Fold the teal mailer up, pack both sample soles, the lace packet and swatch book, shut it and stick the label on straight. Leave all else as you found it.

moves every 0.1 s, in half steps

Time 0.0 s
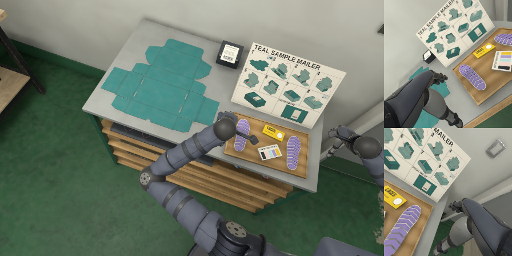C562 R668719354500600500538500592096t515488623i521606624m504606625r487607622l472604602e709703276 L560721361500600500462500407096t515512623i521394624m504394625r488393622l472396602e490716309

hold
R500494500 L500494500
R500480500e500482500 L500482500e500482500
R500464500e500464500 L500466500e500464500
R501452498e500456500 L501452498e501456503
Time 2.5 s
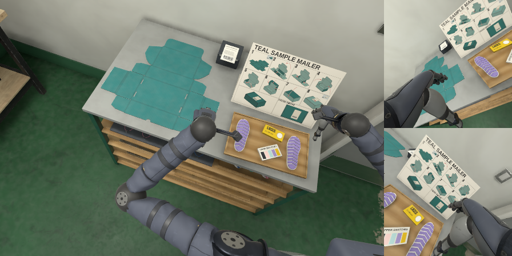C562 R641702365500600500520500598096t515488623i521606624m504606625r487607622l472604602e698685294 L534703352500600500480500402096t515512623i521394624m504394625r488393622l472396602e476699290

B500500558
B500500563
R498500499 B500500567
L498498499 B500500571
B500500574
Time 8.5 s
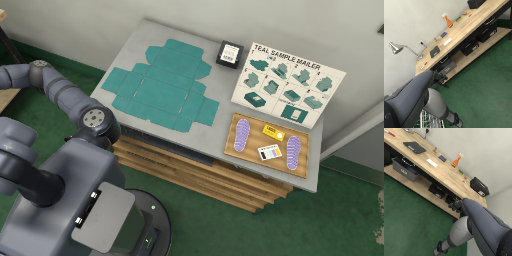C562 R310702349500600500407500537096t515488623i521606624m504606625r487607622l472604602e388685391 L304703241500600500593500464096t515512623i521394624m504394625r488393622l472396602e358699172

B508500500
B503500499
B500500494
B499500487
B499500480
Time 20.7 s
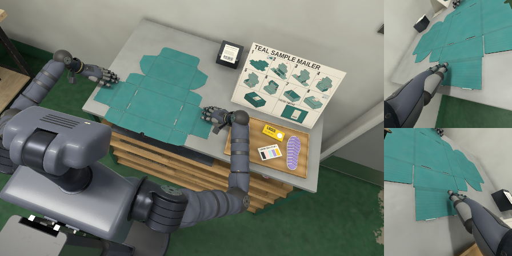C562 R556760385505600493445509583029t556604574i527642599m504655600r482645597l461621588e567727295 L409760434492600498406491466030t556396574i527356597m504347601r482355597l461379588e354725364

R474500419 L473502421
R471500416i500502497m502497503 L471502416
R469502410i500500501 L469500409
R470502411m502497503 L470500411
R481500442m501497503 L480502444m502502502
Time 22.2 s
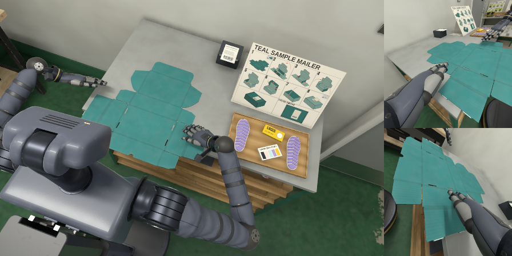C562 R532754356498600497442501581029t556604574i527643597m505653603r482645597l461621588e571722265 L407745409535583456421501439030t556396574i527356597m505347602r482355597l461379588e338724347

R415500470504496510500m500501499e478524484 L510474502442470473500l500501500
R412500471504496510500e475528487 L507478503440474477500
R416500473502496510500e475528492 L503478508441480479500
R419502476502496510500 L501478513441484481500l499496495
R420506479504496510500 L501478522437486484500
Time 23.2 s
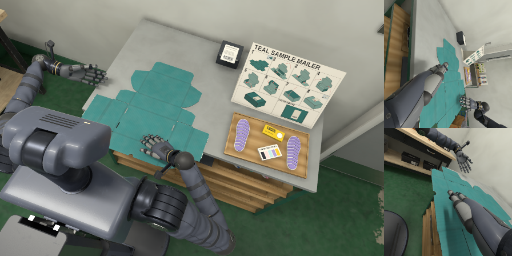C562 R488760343482598501436487575029t556604574i527643597m505654602r482645597l461621588e555739262 L411729423573483433436446445030t556396574i527356597m504347602r482355597l461380588e351727360

R467534490 L516494550435482485500
R490528498 L520500550437482489500
R500526500 L530508552436488492500
R502526501e491504490 L539518556433494493500
R502526501r500499502e491504490 L548526562432500497500
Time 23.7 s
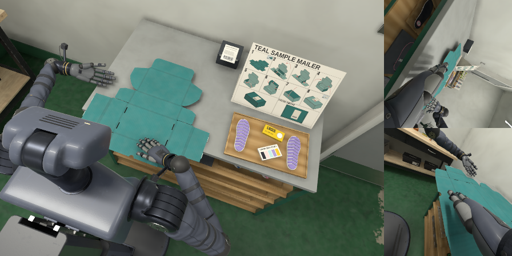C562 R485767343481598501435487575030t556604574i527643597m505654601r483646596l461621588e551741259 L419730439575443466435427479030t556396574i527356597m504347602r482355597l461379588e362728368

R500526500r500499502e494502493 L555528558434504498500
R500518500e497502497 L571516526459510500500
Rr500498502e497502501 L585506489487514501500
Rl499502497 L590500473499516502500
R501500498 L590500473502518501500
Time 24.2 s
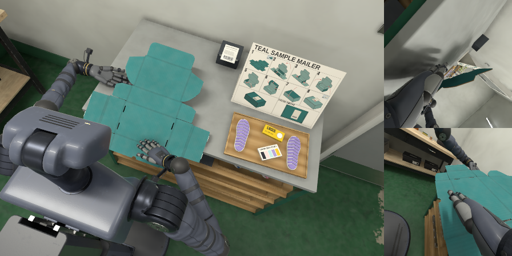C562 R485770342481598501436487575029t556604574i527643597m505654601r483646596l461622587e550742258 L441733441572436472435424506030t556396574i527356597m504347602r482355597l461379588e379726377

Rl499502496 L591500476500518500500
R502500501r500498503l499502496 L585500480499516502500
R501480503r499498503l499502496 L553502488499510502500
R498458506500502500500l499501496 L517500496
R492452518504504500500r499499501l500500499
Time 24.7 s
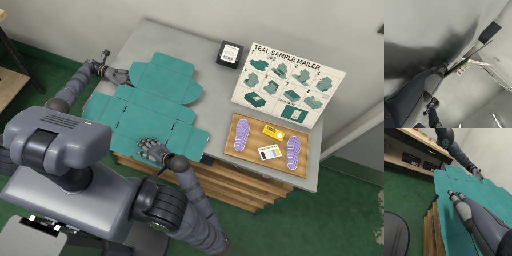C562 R485765343481598501436486576029t556604574i527643597m505654601r482644599l460623585e550742259 L455733437569436466436424512030t556396574i527356597m504347602r482355597l461379588e389725379

R484460532509510499500l500500499
R473470558514518497500r500501499
R463484582516524494500r500501498l500500501
R462508590514524493500l500500501 Lt502500500
R470528581512520492500
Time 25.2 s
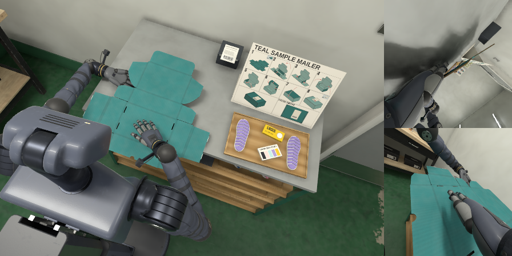C562 R477761363487598516450479584029t556604574i527643597m505654601r482644598l460623585e536752273 L455733437569436466436424512030t557397574i527356597m504347602r482355597l460379588e389725379

R483540549507512494500 Lt500499500
R493546517
R497552501 Lt499500500
R500554500m500498502r501499502l500500499 Lt498499500
R499544497r501499502 Lt499499500l500498497
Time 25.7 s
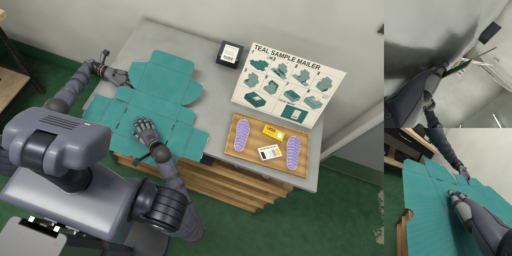C562 R475770368488596523453473584033t556604574i527646593m504659595r481649592l460623584e531754272 L455733436569437465436424512030t557396574i527356597m504347602r482355597l461377586e389725379

Rm500494508r501496506 Ll499499498
R501526498489498495500m501492510r502496506l500499501 Lt500500501
Ri500496505m501491511r502493509 Lt501501501l499499498
Ri500495506r502492509 Lt499500501l499499497
Ri500495506m501490512r502492509l501499502 L500496500503502499500t497499500l499500497
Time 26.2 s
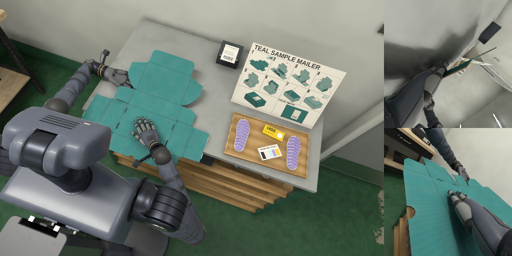C562 R475771368487596526454471584033t556604574i527646594m504658596r481648593l460623584e531754270 L455733436569437465436424512030t556396575i527356597m504347602r482355597l461377585e389725379

Ri500495506m501490512r502492509l501499502 L501484487517504496500t498500500
Ri500494507m501491511 L499472476531506494500t501501500
Ri500494507m501490512l500499500 L492472468539510484500t502501500l499501500
Ri500494507m501489512r503492509l500500499 L484478467543516477500
Ri500494507m502488513 L478488465540518473500t502501500l499501502
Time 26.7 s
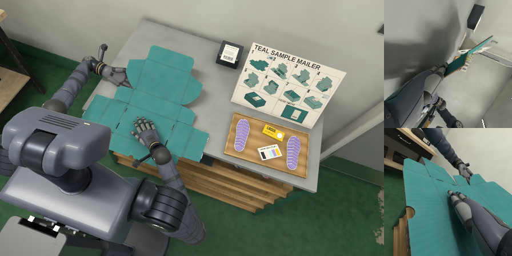C562 R475770369486596526454471584031t556604574i527645595m504656598r482647595l460622585e531754270 L451727428556444439426433494029t555396574i527356597m504347602r482355597l460376582e387726378

Rm502487513r503491510l500501500 L478494465540516473500l499502503
Ri500494507m502487513 L477496462539516475500e495498502
Rm501487513r502492509 L478496460540518478500t503501500l500502503
L479500458541516481500t503501500
Ri500495505m501487513 L479504458540514482500t502501501l500501502
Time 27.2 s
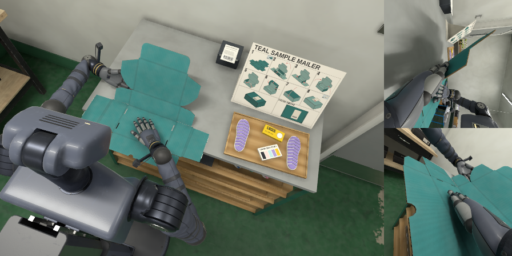C562 R475770369486596526454471584030t556604574i527644597m504655600r482645597l460623585e531754270 L445727416535463414412455484031t560398573i527356597m504347602r482355597l460377584e386727378

L479508458544514484500t499500501l500499500
L481510459547514487500l500500501e462500492
Ri500494506m502487514r503493507 L482512460546514489500t497499502e450490496
L482514460548514490500t496499502l501501501e451492492
Rm502486514 L485516463548512490500t493498502i500501501e458500486
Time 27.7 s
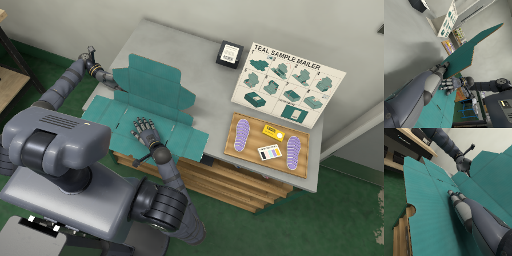C562 R475770369486596526454471584030t556604574i527643597m504655601r482645598l460623585e531754270 L439732404521502402406474480031t559397574i527356597m504347602r482355597l460378586e375727375

Rm502488512 L486516466550512491500t494499501
Ri499495506 L486518466550512491500t496499501i500501500
Rm501487512 L486520468549512493500t497499501i500500499
Rm501487513 L486524468548510494500
Ri499495505m501486513 L486524468550510495500i499501501
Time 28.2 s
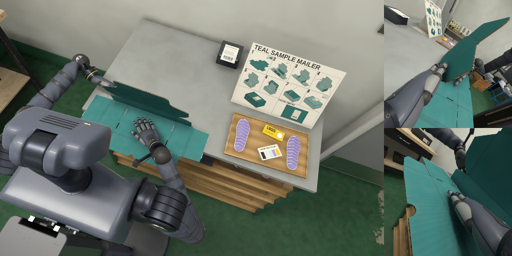C562 R475770369486596526454471584030t556604574i527643597m504654601r483645598l460623585e531754270 L435739395513546412402491481029t553395575i527356595m505346602r482355597l460378586e365728370

Rm502486514 L484528465547508496500t498499500
Rm502485514 L487530464545504497500t498500500
L488532471545506497500t499500500
Rr502494506 L491534481544510499500t501500500
L491530492542516503500i500501502
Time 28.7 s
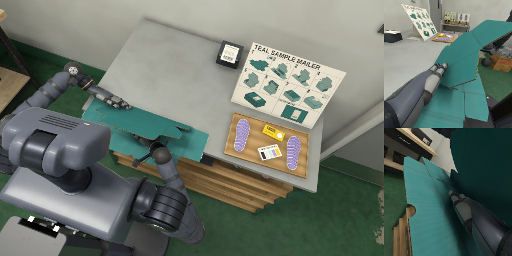C562 R475770369486596526454471584029t556604574i527643597m504654601r483644598l460623585e531754270 L432747389510576436401501485030t553396575i527356596m505345600r482355597l460378586e353729360

L489524500539522506500t502500499i500501502m499502502
Rm502485514 L493516501524516506500t501500499
L500506500502506505500t501500500i500504505m499504505
L508488506470494505500t501501500
L515470515443484502500t501500500m500506506
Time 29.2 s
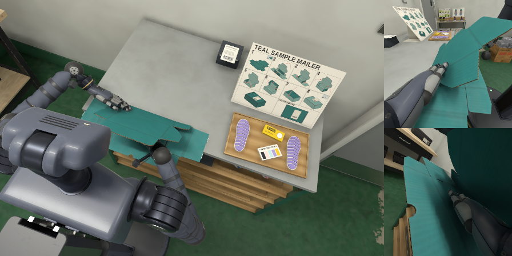C562 R475770369487596526454471584029t556604574i527643597m504654601r482644598l460623585e531754270 L431748390506579439400500490030t557397574i527356597m504346601r482355597l460378586e353728361

Rm502484515 L517460527431480503500t497499500i500504505m500505505
R504522491483498493500 L514460534430482505500t494498500
R516482483480494491500r502495505e510496528 L509464541430484505500t498499500i500501501m500503503
R525442476479490489500i500496504 L504468547430486507500t502501500i500501501m500500501
R523434492481480488500i501500500r500499501 L501470553431484514500m500497498
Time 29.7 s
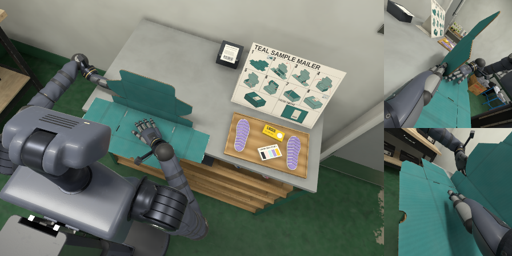C562 R478762366490598518448479583020t556604574i526639601m506640615r484640603l460623585e533753274 L434736400517526405404484478027t554396574i527358599m504349605r482355597l460378586e365728370

R514448517483470488500i501504496m499500500r499504496 L496472555433482519500i500499499m500497497
R512462542486454487500i500504496m499509493r498505495 L481480559441480521500i500498498
R514470565486440487500m499510491 L465492561451478523500i500498497
R514480589487428486500m499508492e519440649 L449508559465474520500
R513486597488424486500m499506493e496434646 L437518551482474516500
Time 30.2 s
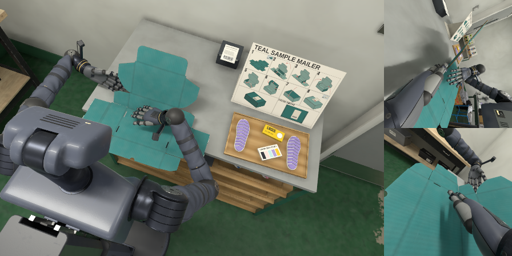C562 R482754382498600502411498546027t556604574i527643597m505650606r482644598l460623585e542743308 L426732416537487408415456472029t555396574i527357597m504347602r482355597l460378586e370723376

R506490563494450493500 L437524536508484512500
R502494520498482499500 L445526518535494509500
Rm500501499 L458526497567506505500
L463526484585512504500
L476518490559510504500e450494474
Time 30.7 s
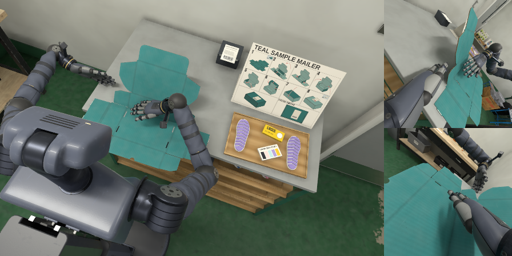C562 R483753387500600500405500532029t556604574i527643597m504653602r482645598l460623585e541737320 L413741418537534414417470453029t555396574i527357596m504347602r482355597l460378586e359719373

L490508498
hold
hold
R500500500
hold
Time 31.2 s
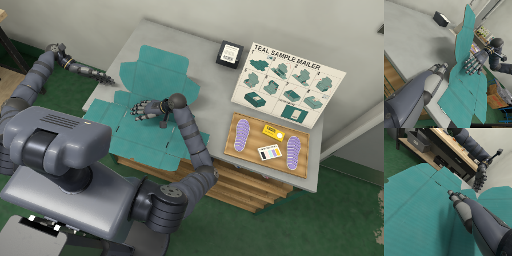C562 R483753387500600500405500532029t556604574i527643597m504653602r482645598l460623585e541737320 L413741418536537414417471452029t555396574i527357596m504347602r482355597l460378586e356718372

R498496499 L498498499
R500488500e501488498 L500490500e498488499
R500476500e501474498 L501476498e498474499
R500466500e501464498 L501462498e500464500
R501456498e500460500 L501454498e498460499
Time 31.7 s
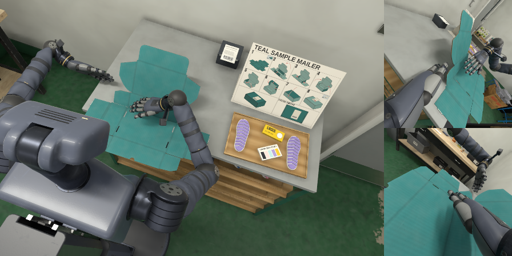C562 R483748387500600500405500532029t556604574i527643597m504653602r482645598l460623585e541732320 L412736418536537414417471452029t555396574i527357596m504347602r482355597l460378586e356713372

R500448500e501456503 L500450500e498458499
R500450500e501456503 L500452500e498458499
R500458500e500458500 L500456500e500458500
R500460500e501460498 L500460500e500458500
R500460500e501460498 L500460500e500460500
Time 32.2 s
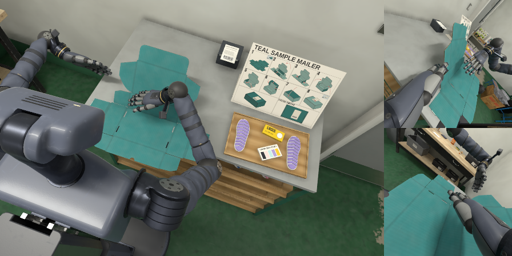C562 R483734387500600500405500532029t556604574i527643597m504653602r482645598l460623585e541720321 L412722418536537414417471452029t555396574i527357596m504347602r482355597l460378586e356701372

R500462500e501462498 L500462500e500462500
R501462498e501462498 L500462500e500462500
R501462498e501462498 L500462500e500462500
R500462500e500462500 L500460500e500462500
R500462500e500462500 L501462498e500462500
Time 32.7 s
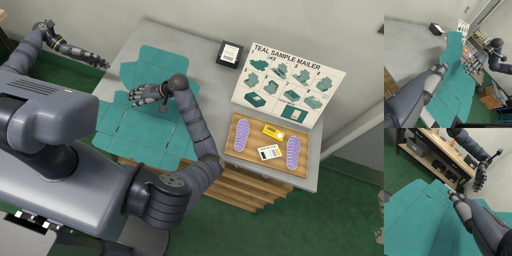C562 R483723387500600500405500532029t556604574i527643597m504653602r482645598l460623585e541709321 L412711418536537414417471452029t555396574i527357596m504347602r482355597l460378586e356691372

R500462500e499462497 L501462498e501462498
R500460500e499460497 L500460500e500460500
R500460500e500460500 L500460500e500458500
R500466500e501462498 L500466500e500462500
R500478500e501468494 L500478500e503468499
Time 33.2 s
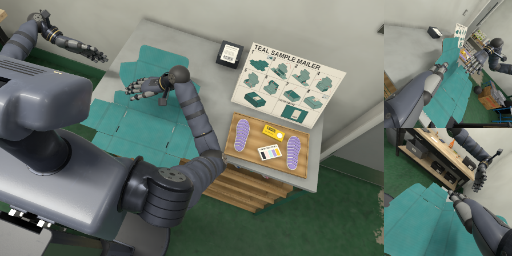C562 R483713387500600500405500532029t556604574i527643597m504653602r482645598l460623585e541698320 L412701418536537414417471452029t555396574i527357596m504347602r482355597l460378586e356680372

R500490500
L500498500
hold
R500498500
hold
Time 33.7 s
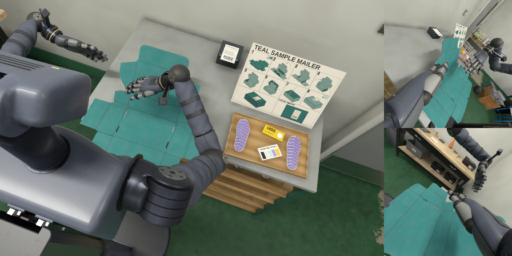C562 R483712387500600500405500532029t556604574i527643597m504653602r482645598l460623585e541696320 L412701418536537414417471452029t555396574i527357596m504347602r482355597l460378586e356678372

L501498498
Rt509494504i499496504m500498502
Rt522470519i498487513m500488510r501496505l500499501
Rt515440537i496478519m500477517r503487512l503495506
Rt483417545i496470521m500464519r504471520l506490510
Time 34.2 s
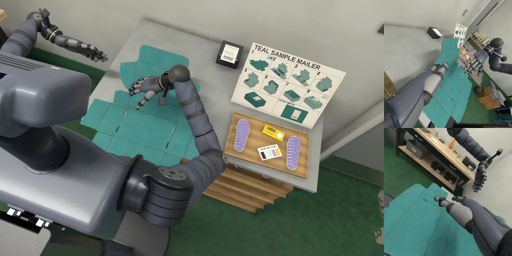C562 R483712387500600500405500532053t576562602i523626614m504635616r484635607l462620589e541696320 L412701418536537414417471452029t555396574i527357596m504347602r482355597l460378586e356678372

Rt446415531i497479513m500468512l509489511
Rt448446514i498485507m500478506r502483509l508488510
Rt469469499r501488505l505492506
Rt487487497r501492503l502494504
Rt493494498
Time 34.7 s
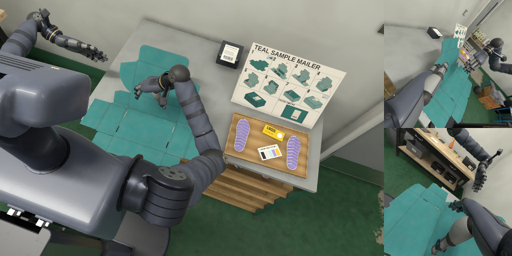C562 R483712387500600500405500532096t519488623i521606624m504607626r487608622l471605602e541696320 L412701418536537414417471452029t555396574i527357596m504347602r482355597l460378586e356678372

Rt495498499l501499501
R502524496l501499501 L499512497503500499500
R501574492500498500500l501500500 L496540490
R501610487500496500500 L496562485504500502500
R501614487 L497566486506502502500
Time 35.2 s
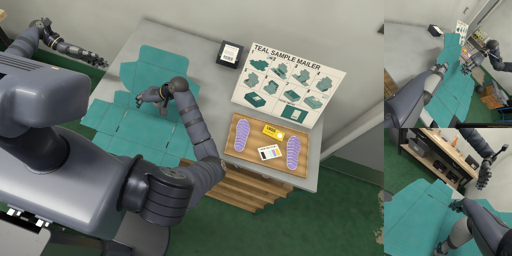C562 R483729385500600500405500530096t515488623i521606624m504607626r487607622l473603603e541700314 L412711416536539415417472452029t555396574i527357596m504347602r482355597l460378586e356680370

R500604489502498501500l499501499 L497564486506502501500
R501592492502498501500 L498562488506502501500
R501578492500498500500 L501558492508504501500
R501564494500498500500 L503556493510504502500
R499552497 L505554493509504504500
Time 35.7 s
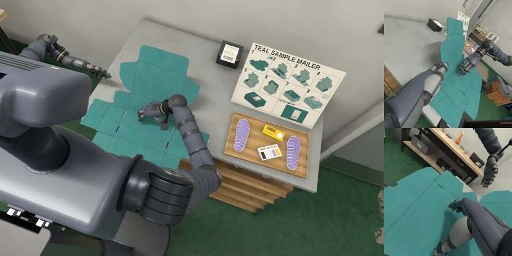C562 R483752383499600500404500529096t515488623i521606624m504607626r487607622l472601604e538705307 L412727413533545417416475453029t555396574i527357596m504347602r482355597l460378586e358685368

R500540500 L507552494509506504500
R500530500 L509550495510506502500
R500524500 L509548495511506500500
R502524496 L518548493511508500500
L533546494512512503500
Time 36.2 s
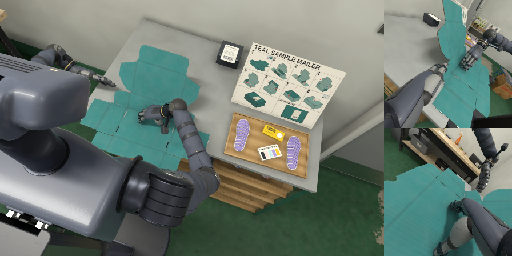C562 R483756384497600502404497529096t515487623i521606624m505605625r487607622l472601604e536706306 L415741411527553420413478456029t555396574i527357596m504347602r482355597l460378586e364689368

Rm499501501 L538542488510514502500
L526538474506508501500
Rm498502501 L509526463e473512467
Rt500502500 L495504455501502503500i501501502
L492488449502506505500i501507509
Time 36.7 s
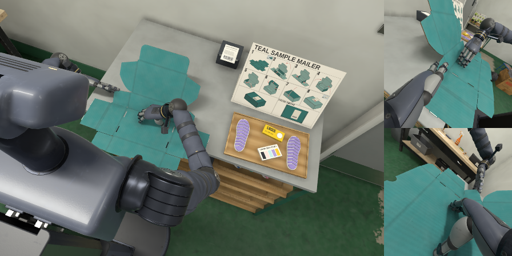C562 R483756384497600502404497528096t515486622i521606624m505605624r487607622l472601604e536706306 L418746404524559423411481458033t555396574i527348585m504347602r482355597l460378586e362692363

Rt500503501m498503502 L494476447503508508500
L499474445502508510500i500512516
R503522497t501504501m498504501 L509478443503506512500i499511514
Rm498504501 L519484445504504515500i498509511
Rt501504501 L528490451506502516500
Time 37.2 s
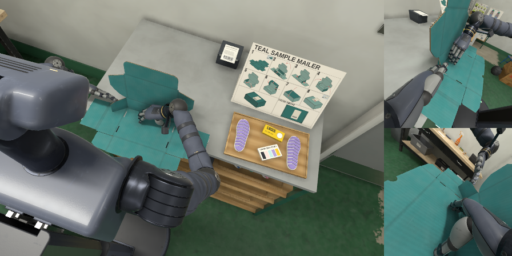C562 R483756384497600502404497528096t514488622i521606624m504606625r487607622l472601604e536706306 L420739390518566427412477457027t555396574i528360601m504347602r482355597l460378586e347689353

R501522498t502505501 L533494458505498513500
L540496463505496513500i498502502
Rt502505501m498503501 L545498467504492510500i498502502
Rt502504501 L545502471502486510500i498501501
L548504475502480510500
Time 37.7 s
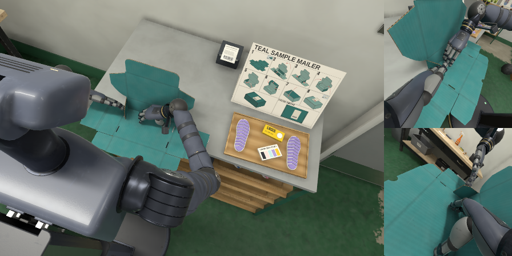C562 R483756384498600502404497528096t515488622i521606624m504607625r487607622l472602604e537706306 L431739380517572433420471448027t555396574i526362603m503347602r482355597l460378586e344689349

L550502480503478508500i501495495
L550502484501478507500i501495494m502500500
L551506492501478507500
L554508501503478508500
L558512507501474507500m501499499
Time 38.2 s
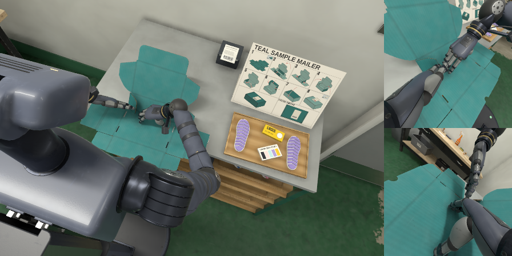C562 R483756384497600502404497528096t515488622i521606624m504606625r487607622l472602604e537706306 L446740377526576440436467431029t555396574i527357597m505347602r482355597l460378586e348694347

L555514513501474509500
L548516514499476508500
Rm497503500 L535512515499480506500
L516508509
L480498500499510497500
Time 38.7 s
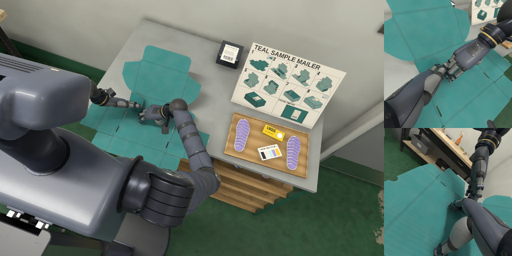C562 R483756384498600502404497528096t515488623i521606624m504607625r487607622l472602604e537706306 L455742379531577444449464422029t555396574i527357597m505346601r482355597l460378586e358700348

L429484489498534488500
Rt502503501 L391480495497552481500m499500500
Rm498502501 L383486520493556480500
Rt503503501m498502501 L387496535496546485500
L391508525506528492500
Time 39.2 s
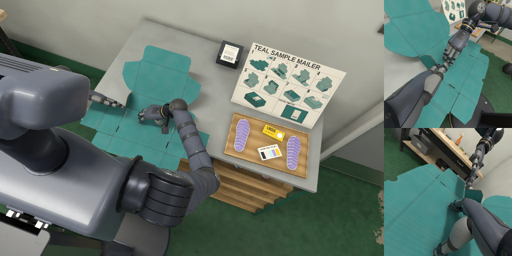C562 R483756384497600502404497528096t515488622i521606624m504606625r487607622l472602603e536706306 L427739381516573433418472451030t555396574i527357597m505346601r482355597l460378585e343687349

L395520492515512500500m500501501
R501522498 L405524448523502508500
L419520415525498513500
Rm497503501 L435512398521498513500
R501522498l500502499 L449508396516498513500
